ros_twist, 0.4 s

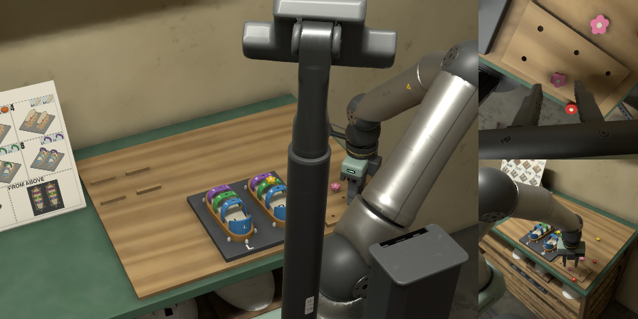R 364 -244 65, 0 0 -100, 61 -79 0, 38. Base. Camera -688 532 1141, 72 -33 -61, -42 -91 -1

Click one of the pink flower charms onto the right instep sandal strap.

twist: {linear: {x: -0.001, y: 0.000, z: -0.061}, angular: {x: 0.00, y: 0.00, z: -0.04}}
gripper: {position: 0.038}
cmd_vel: {linear: {x: 0.000, y: 0.000}, angular: {z: 0.000}}
